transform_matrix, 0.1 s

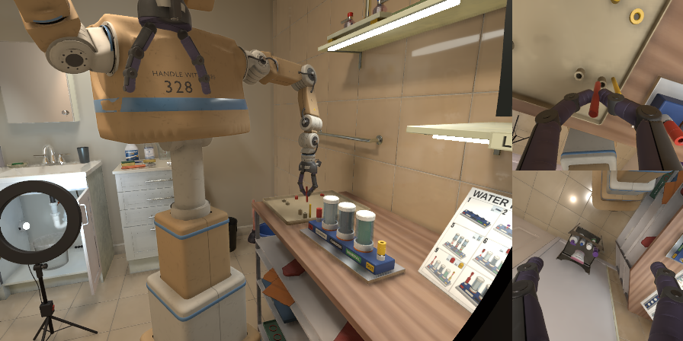R 293 -186 1331, 0 0 -100, 0 100 0, 126, tips 0 -74 146, 0 74 147. L 82 543 915, 0 0 -100, 100 -4 0, 2, tips 0 8 145, 0 -11 146. Base. Camera 765 -442 1286, -70 68 -22, 70 71 -2
right matrix: -1.000 0.001 -0.002 0.293 0.001 1.000 0.000 -0.186 0.002 0.000 -1.000 1.331; gripper: 0.126; thumb: 0.000 -0.074 0.146; index: 0.000 0.074 0.147
left matrix: 0.043 0.999 -0.003 0.082 0.999 -0.043 -0.005 0.543 -0.005 -0.003 -1.000 0.915; gripper: 0.002; thumb: 0.000 0.008 0.145; index: 0.000 -0.011 0.146
base: 0.000 0.000 0.000

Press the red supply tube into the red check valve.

right matrix: -1.000 0.001 -0.002 0.293 0.001 1.000 0.001 -0.186 0.002 0.001 -1.000 1.331
left matrix: -0.105 0.994 -0.010 0.102 0.994 0.105 -0.016 0.528 -0.015 -0.012 -1.000 0.935; gripper: 0.000; thumb: 0.000 -0.020 0.126; index: 0.000 0.032 0.115
